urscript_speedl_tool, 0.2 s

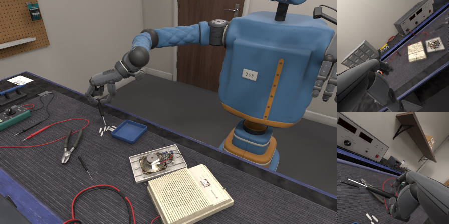R -250 421 689, -30 94 -16, -91 -34 -25, 0, tips 18 34 108, 25 55 109, 6 46 63, -14 43 56. L 402 268 532, 0 100 0, 55 0 83, 96, tips 17 13 122, 29 -106 123, 6 -107 125, -18 -107 121. Camera 548, 0 55 83, 100 0 0

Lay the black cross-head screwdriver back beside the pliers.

speedl(in_tool([-0.065, 0.047, 0.058, 0.52, -0.02, 0.61]), a=5) # right
rq_move(255) # right
set_thumb([0.000, 0.000, 0.000]) # right
set_index([0.000, 0.000, 0.000]) # right
set_middle([0.000, 0.000, 0.000]) # right
set_ring([0.000, 0.000, 0.000]) # right
speedl(in_tool([0.000, 0.000, 0.000, 0.00, 0.00, 0.00]), a=5) # left
rq_move(0) # left
set_thumb([0.000, 0.000, 0.000]) # left
set_index([0.000, 0.000, 0.000]) # left
set_middle([0.000, 0.000, 0.000]) # left
set_ring([0.000, 0.000, 0.000]) # left
